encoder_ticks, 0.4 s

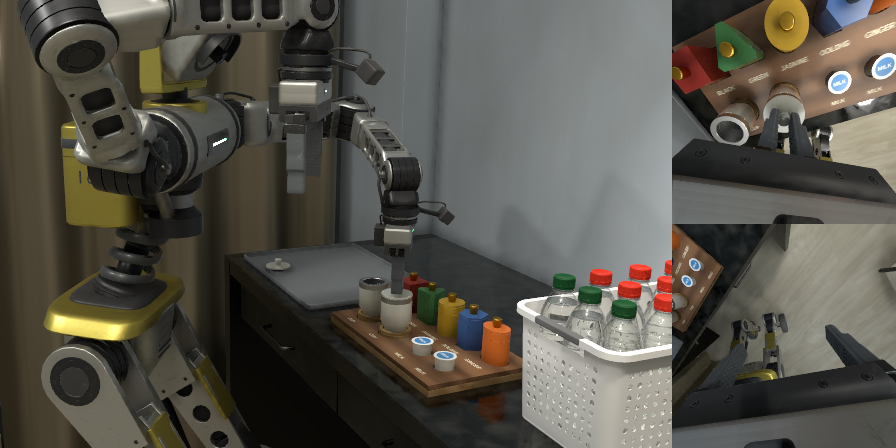R joints -7 126 37 119 -46 93 -135, 304 -265 391, 0 0 -100, 0 -100 0, 110. L joints 91 44 -104 111 -95 77 69, 401 161 114, 0 0 -100, 0 -100 0, 15. Torso joints 373. Base. Camera 485 -1259 576, -14 96 -24, 99 14 2
1965,3480,2469,3402,1525,3105,508,110,3082,2544,860,3316,972,2925,2828,15,373,0,0,2048

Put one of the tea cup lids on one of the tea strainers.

1965,3480,2469,3402,1525,3105,508,110,3082,2544,860,3316,972,2925,2828,26,373,0,0,2048
